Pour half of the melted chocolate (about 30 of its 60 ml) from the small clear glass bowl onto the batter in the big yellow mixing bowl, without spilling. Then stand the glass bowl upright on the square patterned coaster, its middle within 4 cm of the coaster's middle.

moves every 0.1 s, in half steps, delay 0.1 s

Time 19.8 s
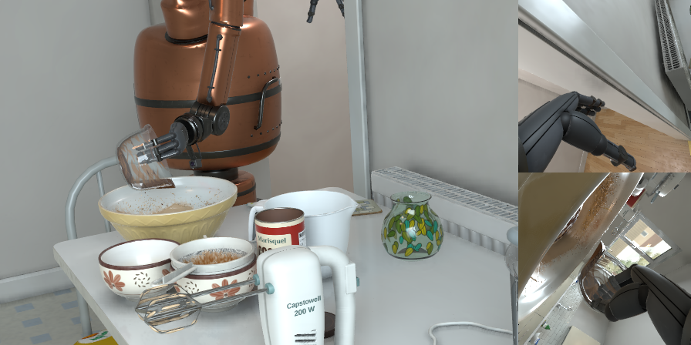C515 R437597666410521461538491408000t513530604i517541604m504541604r490545602e483514720 L542545798500600499406500535081t513510603i518411604m503411605r489410602e478439834

hold
hold
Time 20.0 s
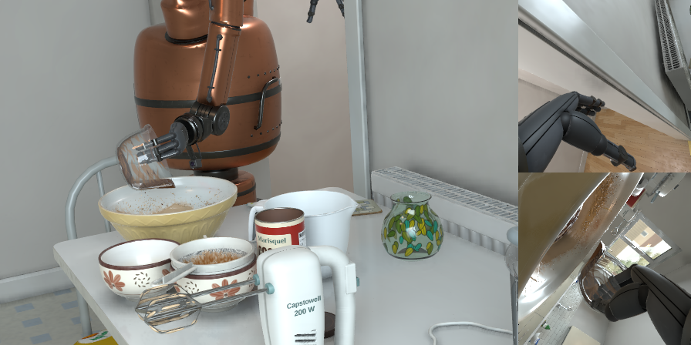C515 R437597666410521461538491408000t513530604i517541604m504541604r490545602e483514720 L542545798500600499406500535081t513510603i518411604m503411605r489410602e478439834

hold
hold
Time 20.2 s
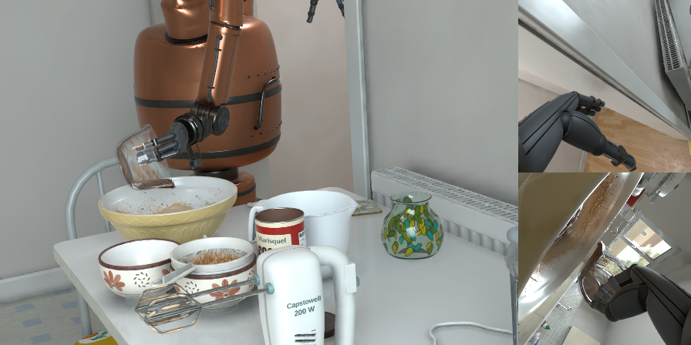C515 R437597666410521461538491408000t513530604i517541604m504541604r490545602e483514720 L542545798500600499406500535081t513510603i518411604m503411605r489410602e478439834

hold
R496502502499500490500
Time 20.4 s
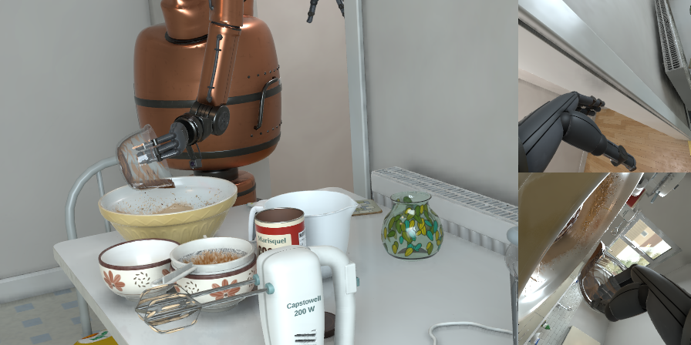C515 R437597666410521461538491408000t513530604i517541604m504541604r490545602e483514720 L542545798500600499406500535081t513510603i518411604m503411605r489410602e478439834

R490506501497500480500
R486508501498500474500
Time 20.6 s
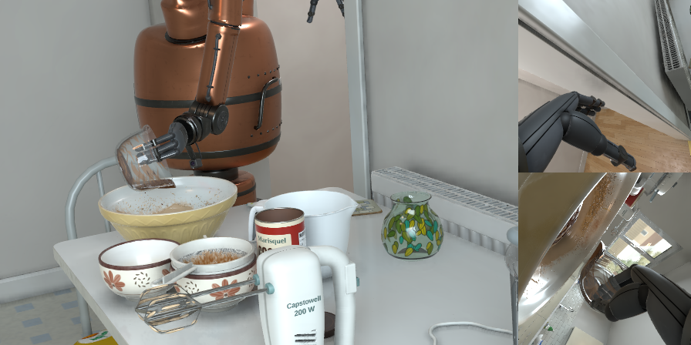C515 R436598666412525461538489408000t513530604i517541604m504541604r490545602e483513720 L542545798500600499406500535081t513510603i518411604m503411605r489410602e478439834

R488510501500500470500
R488512501498500468500
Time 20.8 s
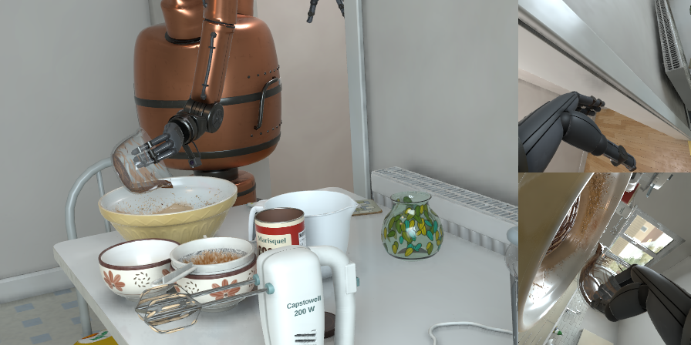C515 R435600666415534461536485408000t513530604i517541604m504541604r490545602e480512719 L542545798500600499406500535081t513510603i518411604m503411605r489410602e478439834

R488512503498500470500
R492504502499500478500
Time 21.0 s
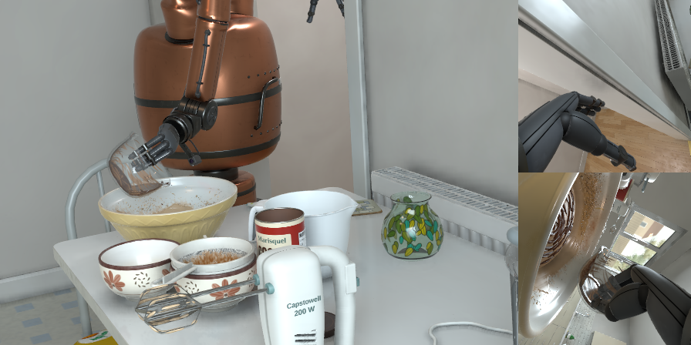C515 R434602666419544461534480408000t513530604i517541604m504541604r490545602e477510718 L542545798500600499406500535081t513510603i518411604m503411605r489410602e478439834

R496498500499500486500
hold
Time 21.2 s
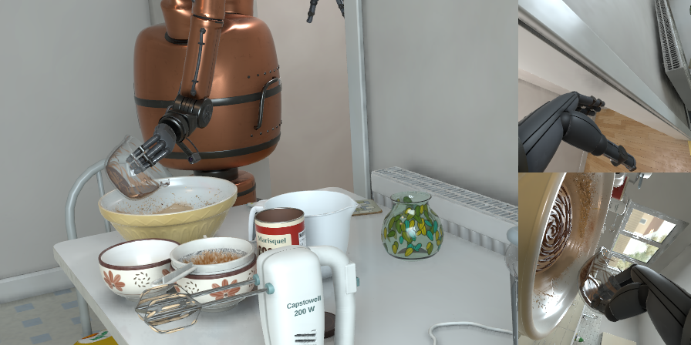C515 R433602666423550461532478408000t513530604i517541604m504541604r490545602e475509717 L542545798500600499406500535081t513510603i518411604m503411605r489410602e478439834

hold
hold
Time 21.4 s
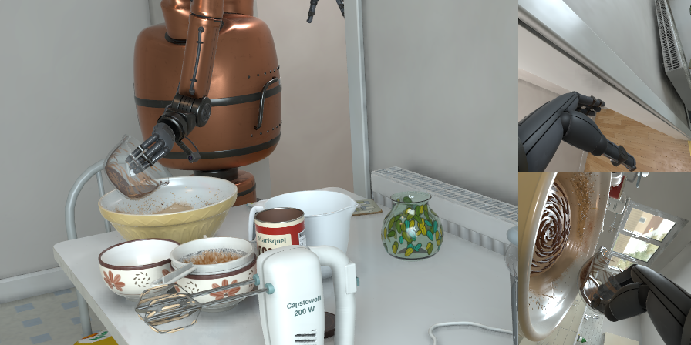C515 R433602666424551461532477408000t513530604i517541604m504541604r490545602e474508717 L542545798500600499406500535081t513510603i518411604m503411605r489410602e478439834

hold
hold
